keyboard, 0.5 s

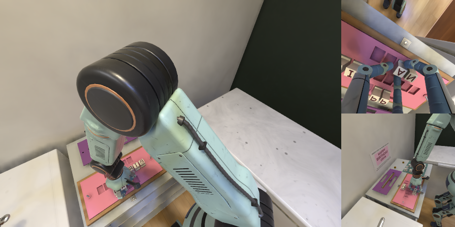R -207 681 193, -1 100 -3, -80 -3 -59, 29, tips 0 -21 145, 21 11 146, -21 10 146. Base. Camera 1544, 0 73 68, 100 0 0

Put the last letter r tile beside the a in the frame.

> r15 z6 thumb 0 -1 0 index 1 1 0 middle 0 1 1
